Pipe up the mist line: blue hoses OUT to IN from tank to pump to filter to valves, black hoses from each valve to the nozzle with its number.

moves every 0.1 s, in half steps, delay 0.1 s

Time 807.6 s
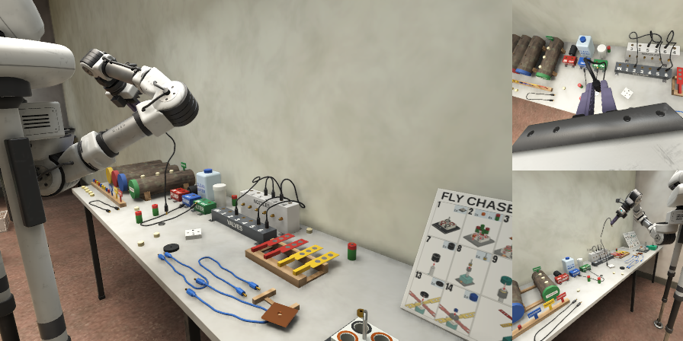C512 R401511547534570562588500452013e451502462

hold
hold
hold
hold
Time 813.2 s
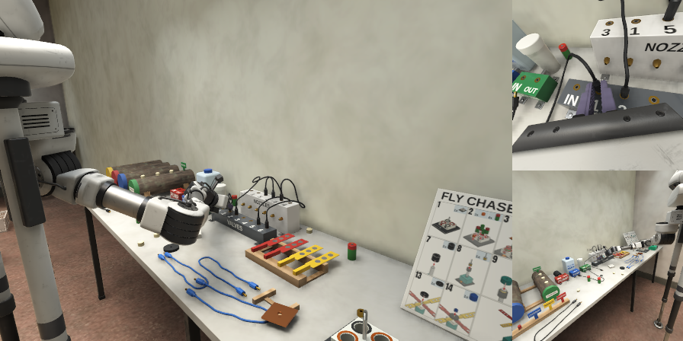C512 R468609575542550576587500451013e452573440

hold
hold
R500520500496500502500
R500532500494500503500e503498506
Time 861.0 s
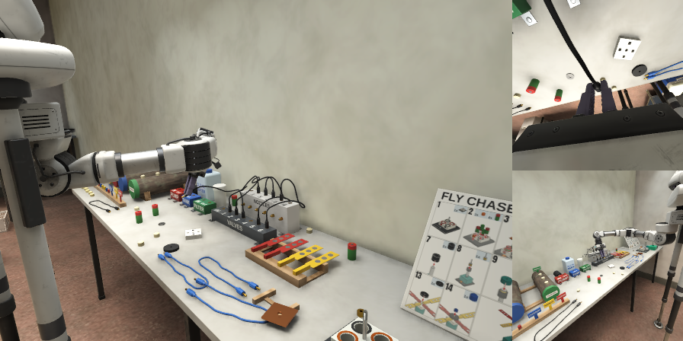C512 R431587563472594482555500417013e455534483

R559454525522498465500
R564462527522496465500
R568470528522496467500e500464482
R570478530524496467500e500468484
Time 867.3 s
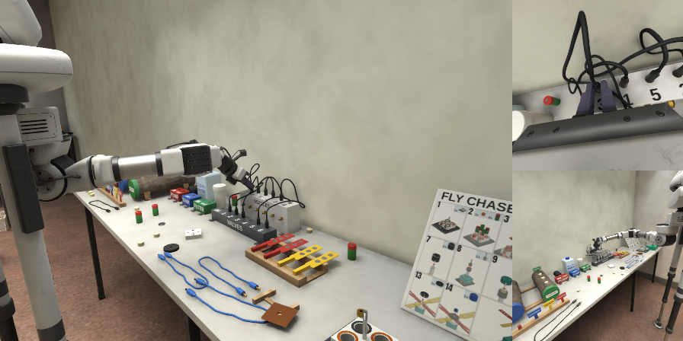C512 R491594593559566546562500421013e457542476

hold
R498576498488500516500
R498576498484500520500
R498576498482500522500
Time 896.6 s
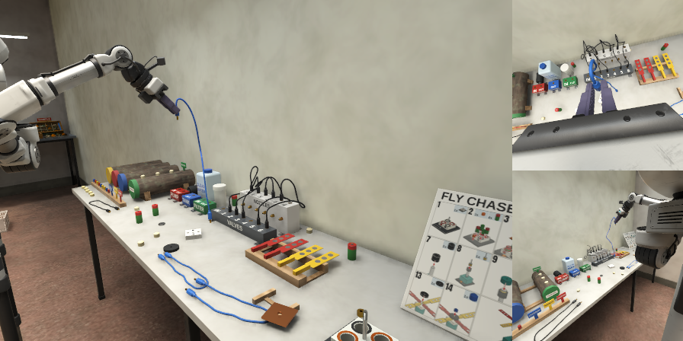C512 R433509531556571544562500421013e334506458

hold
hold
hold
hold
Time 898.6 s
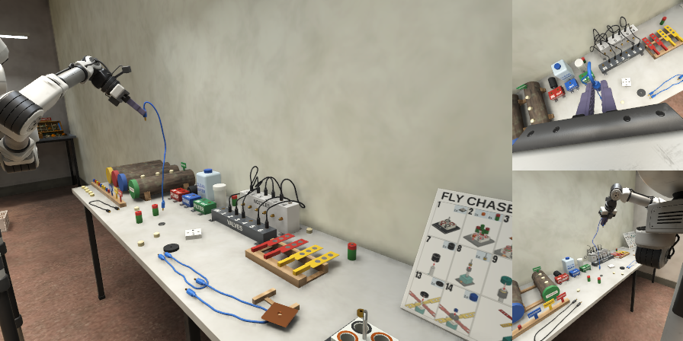C512 R391511569567570522532500405013e352502474

R441502551500508500500e544480565
R456502539
R476500521500502502500
hold
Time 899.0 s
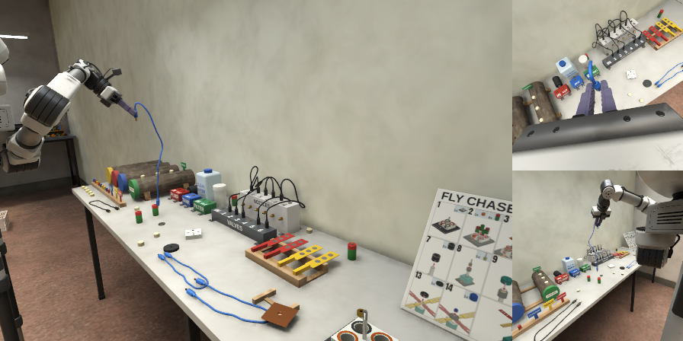C512 R380511579569570519527500404013e358498484

R500500502
hold
hold
hold
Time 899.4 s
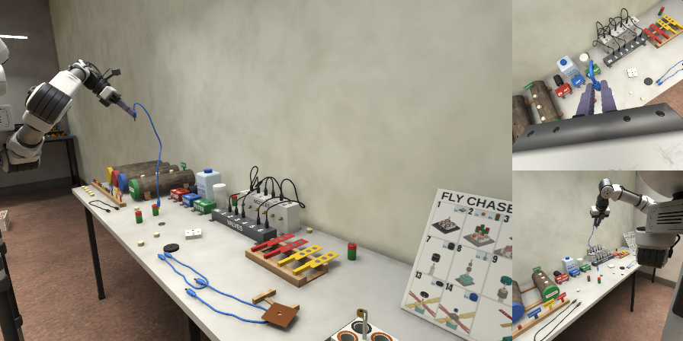C512 R380511579568571518526500403013e358498484

hold
hold
hold
hold
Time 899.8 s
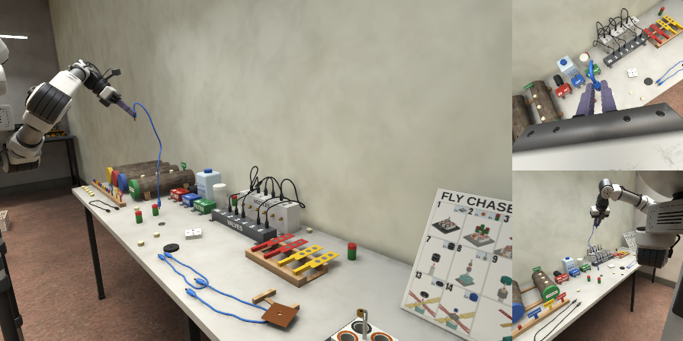C512 R380511579568571518526500403013e358498484

hold
hold
R500504500
R500520500
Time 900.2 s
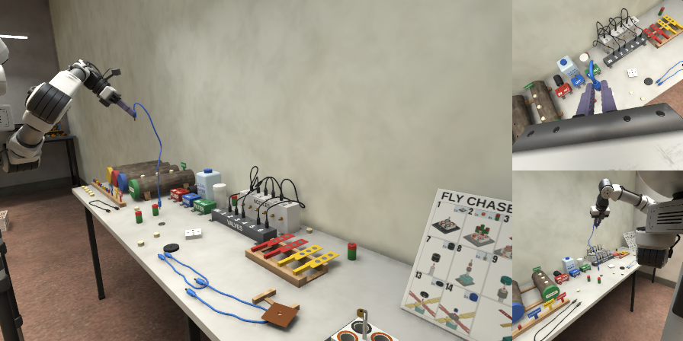C512 R380511579568571518526500403013e358498484

R500542500
R500568500
R502588502e509528487
R505602509e513528494
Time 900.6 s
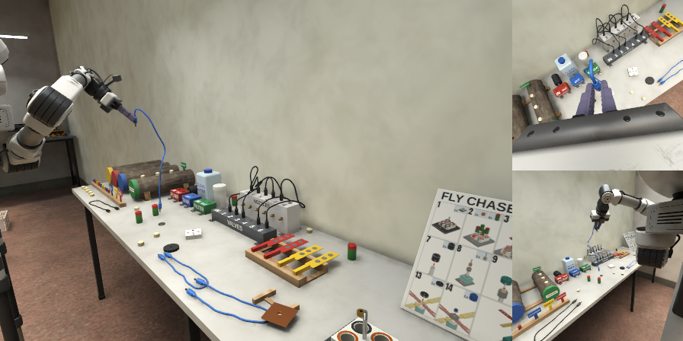C512 R380521580568571518526500403013e359502482

R512604521e521526508
R523598540e531520529
R534588554
R540580564
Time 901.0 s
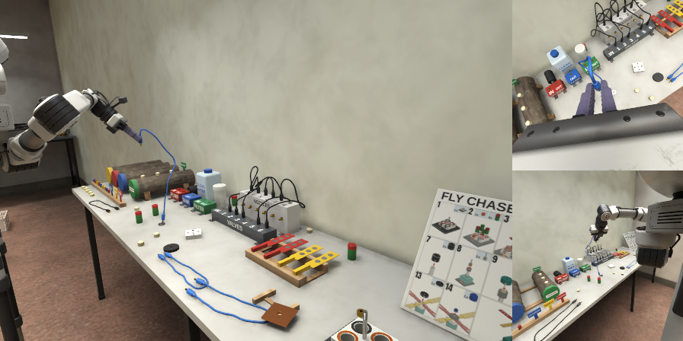C512 R384542585568571518526500403013e365506488

R542576570
R545576571e542520570
R545576571e539522572
R544574569
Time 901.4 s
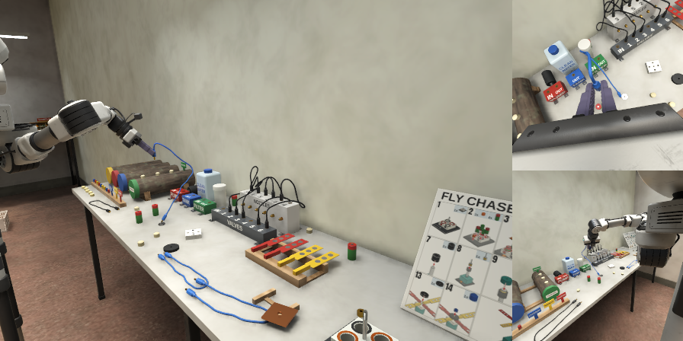C512 R392558599568571518526500403013e374511502

R544572569
R545574571
R546574571e526542571
R546574571e522542572
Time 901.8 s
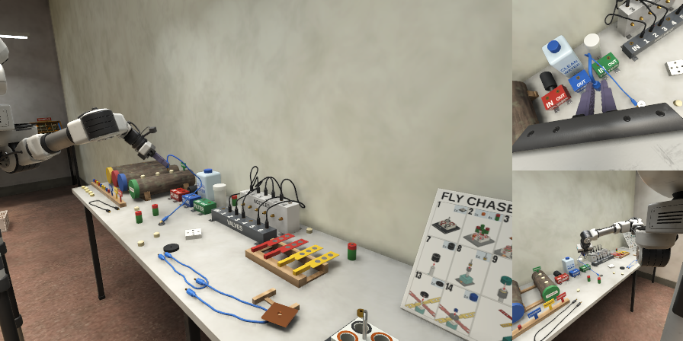C512 R401573613568571518526500403013e381519516

R546574571e518546572
R545574571e516552569
R544574569e512554567
R542568566e507550564
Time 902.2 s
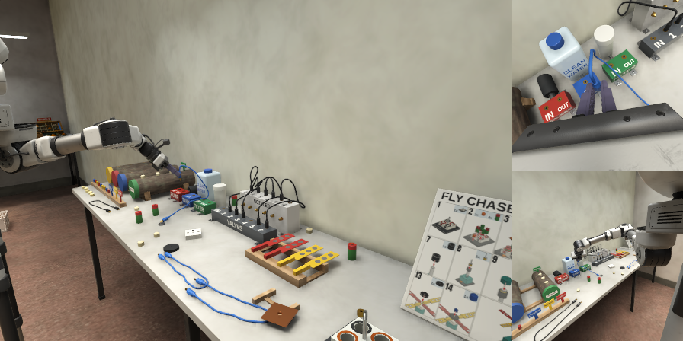C512 R410588627568571518526500403013e384529530

R539564560500500498500e503546560
R532550549e500536550
R524536535e498522536
R514516518e498510520
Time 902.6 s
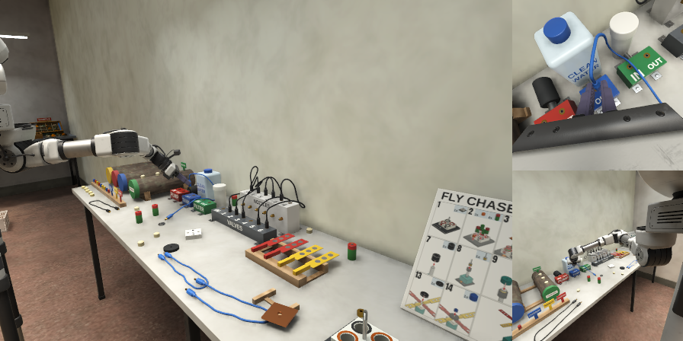C512 R417600638568571518526500403013e384536541

R505506507e500508502
Re500500500
hold
hold
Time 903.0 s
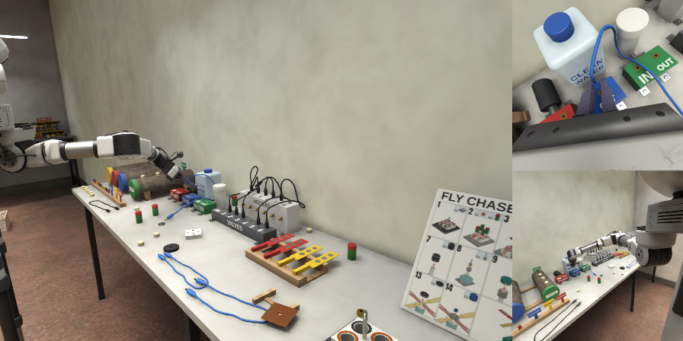C512 R418602640568571518526500403013e384537542

hold
hold
R502512500502500502500
R502524502504500502500
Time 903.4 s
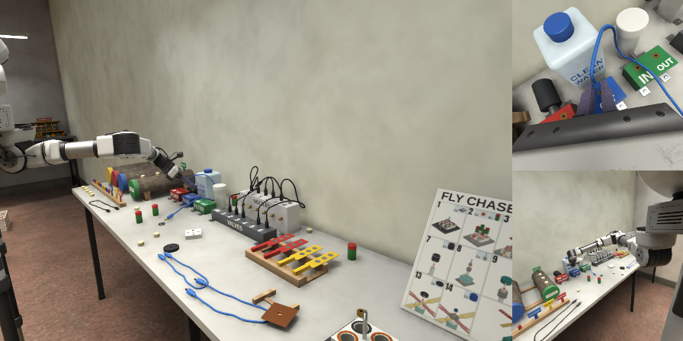C512 R418602640568571519526500403013e384537541

R502526502
R500520502
R498514500
R498512500
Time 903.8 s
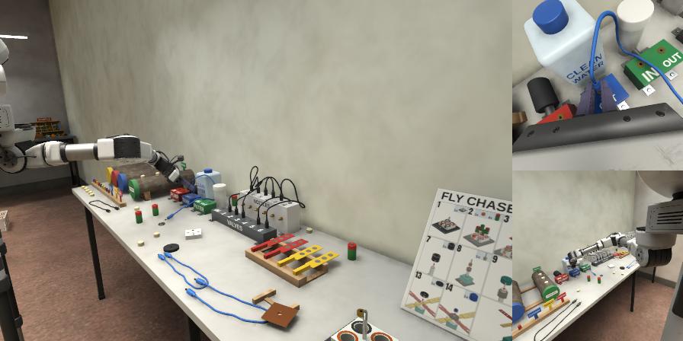C512 R418607640568571520526502403013e384540541

R500510500
R500512500
R500512500
R500512500500500502500
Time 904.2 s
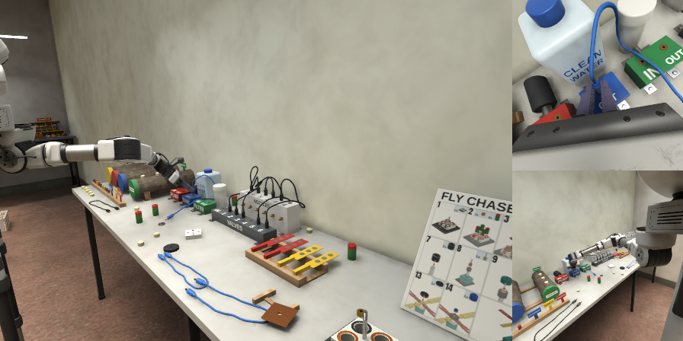C512 R418608640568570520526502403013e384542541

hold
hold
hold
R500520500498500504500
R500532500497500506500
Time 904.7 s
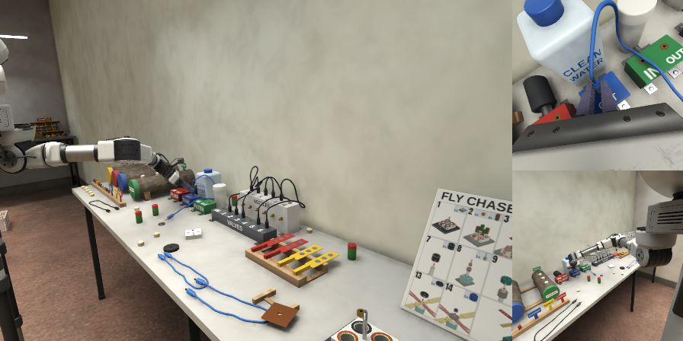C512 R418609640568571520526502403013e384542541

R498542500497500508500e499516506
R498548498e499516506
R498552498497498510500
R498556498
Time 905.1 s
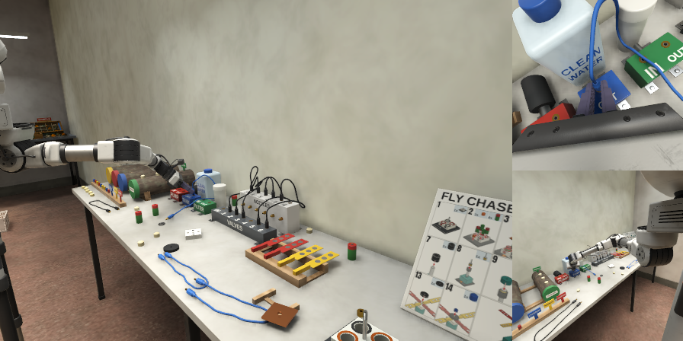C512 R418610640568571520526502403013e384543542

R498554498
R498548500
R498534500497500508500
R498518500497500506500
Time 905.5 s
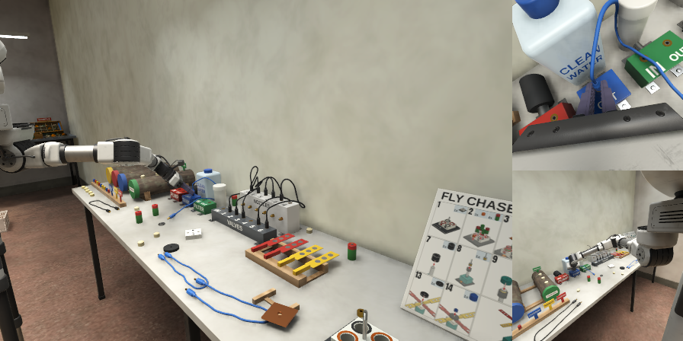C512 R418611640568571520526502404013e384544542

R500506500498500504500
R500498500498500502500e500488502
R500496500e500492500
Re500496500
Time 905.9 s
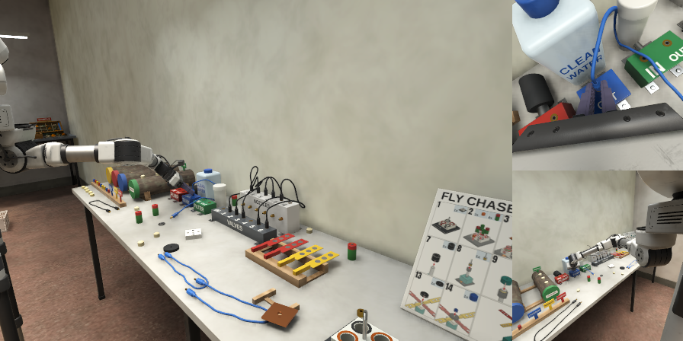C512 R418611640567571520527502404013e384543542

hold
hold
hold
hold
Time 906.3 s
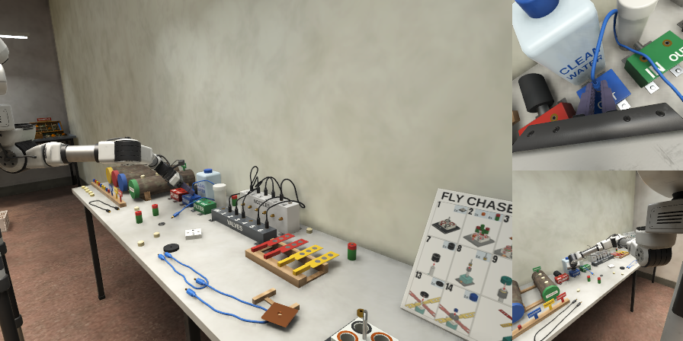C512 R418611640567572520526502404013e384543542

hold
R500498500500500500515
hold
hold
R500500500
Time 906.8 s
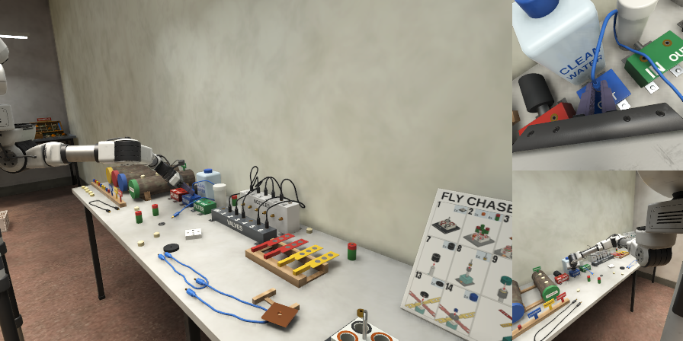C512 R418611640567572520526502404014e384543542

hold
R496500498500500500504
R485486496498500500500
R475470491496500500500
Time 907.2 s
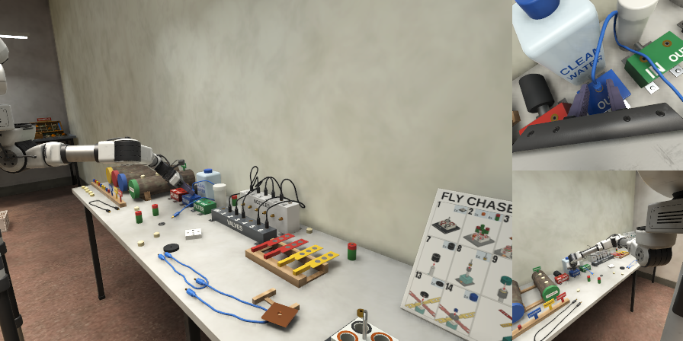C512 R418610640567572520526502404032e384542541

R464456484495498509500
R459452475494498517500e501462476
R470462467491496527500e500460468
R484476464490494533500
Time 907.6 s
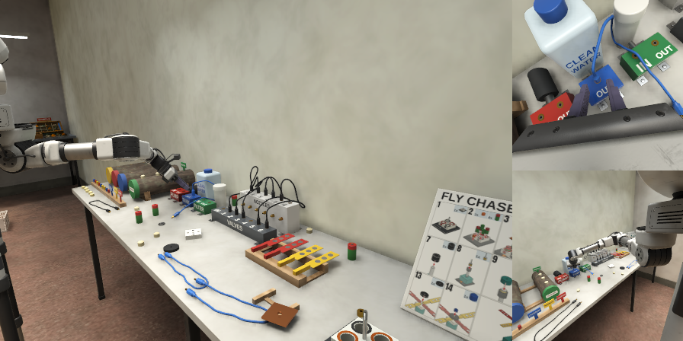C512 R411602636561577518528500404032e384535537

R498488464488494538500
R504494463488494538500
R508500463488494536500
R510502463488494536500
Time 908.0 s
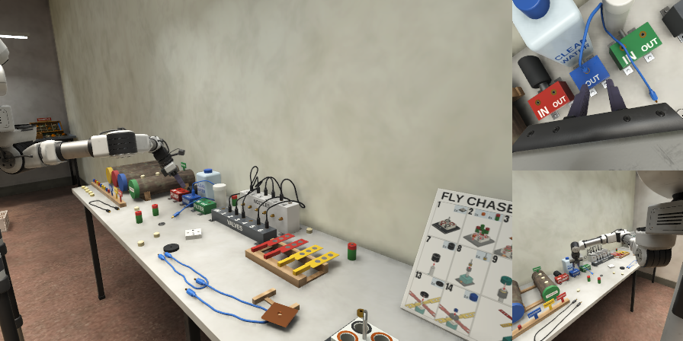C512 R410599629539591513532500405032e384535530

R510502463488494536500e501504492
R510500463486494536500e500500496
R510500463486494534500
R510502463486494534500
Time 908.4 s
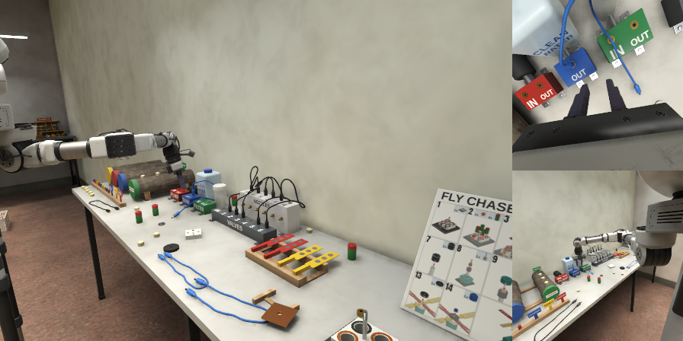C512 R412600621515599506536500407032e384536529

R508500465486494536500
R508502463486494536500
R508504463484494534500
R510504463484494534500
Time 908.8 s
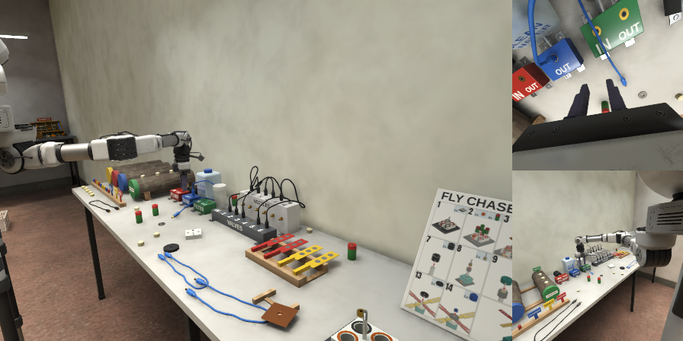C512 R414600613491599496540501408032e385539533

R508506465484494534500e499512542
R508508463484494532500e499508540
R505512459483494530500
R505520457485494528500
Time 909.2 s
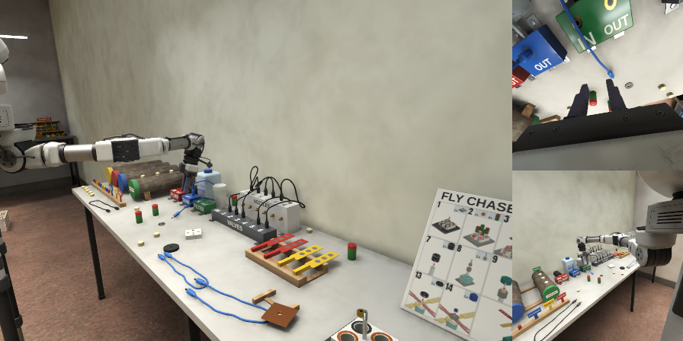C512 R416601606468594485544500410032e384541540

R502528462490496519500
R497532472495498509500
R498522484498500502500
hold
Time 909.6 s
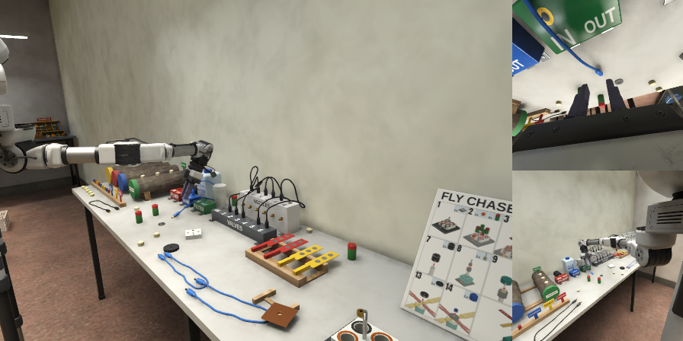C512 R416606599458588478546500411032e384546541

hold
hold
R500500500
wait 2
R489510495500494498496
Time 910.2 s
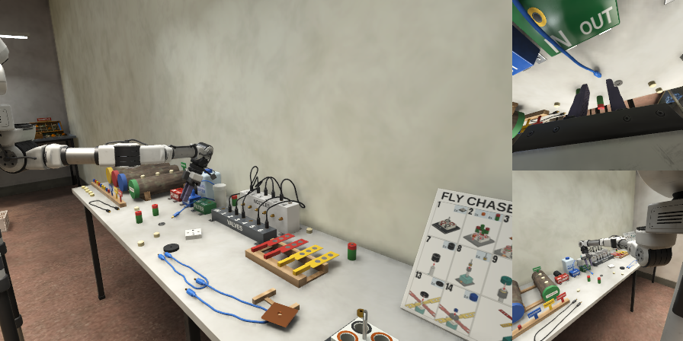C512 R416607599458588478546500411032e384546541

R479522490502486496500
R472530487505478493500
R470532487507474491500
R473536489507474491500e502504466
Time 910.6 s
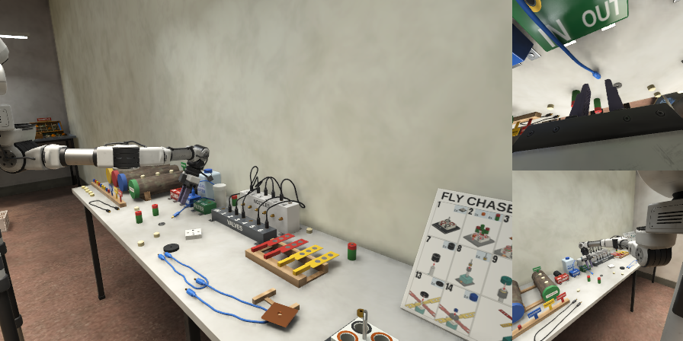C512 R412611597464590476555500417028e384547534

R477540491505476493500
R485540492504486496500
R491536495502494498500
R498526498
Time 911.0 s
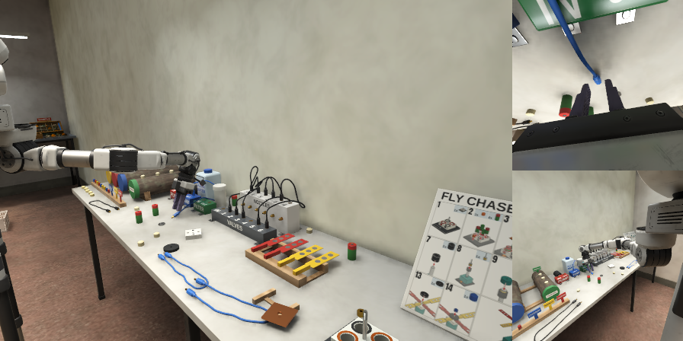C512 R407619595471592475566500425028e384550530

R500516500
R500508500
hold
hold
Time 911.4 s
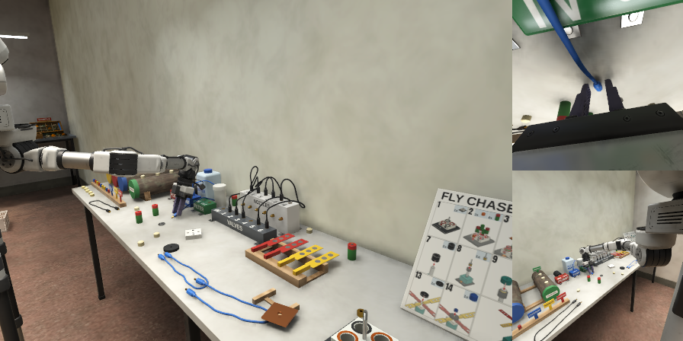C512 R407622595471592474566500425028e384551531

R500500500500500500472
hold
hold
hold
hold
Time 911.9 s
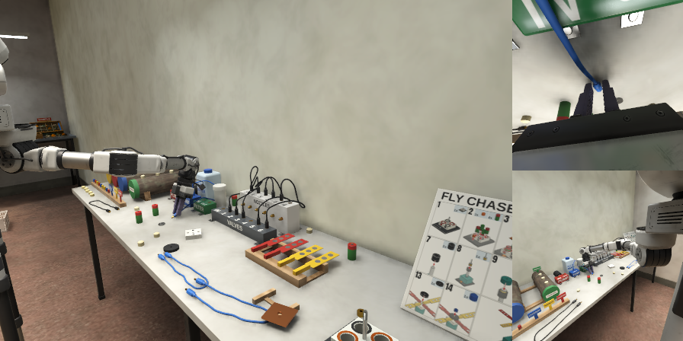C512 R407622595471592474566500425013e384551531

hold
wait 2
R500480500
R500456502
R499428510502500498500e504456498
